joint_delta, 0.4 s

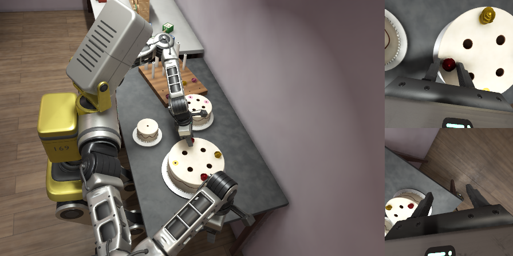R joints 145 83 -125 114 -83 102 -115, 360 -404 269, 12 -8 -99, -57 -82 0, 80. L joints 99 26 -109 117 -111 68 -100, 412 41 110, 33 -10 -94, -29 -96 0, 41. Torso joints 342. Base. Camera 105 -681 1062, 26 62 -74, 96 -23 14

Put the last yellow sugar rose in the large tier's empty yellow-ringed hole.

R499502499502498498500500 L516500501504516500498499 T502 B500500500
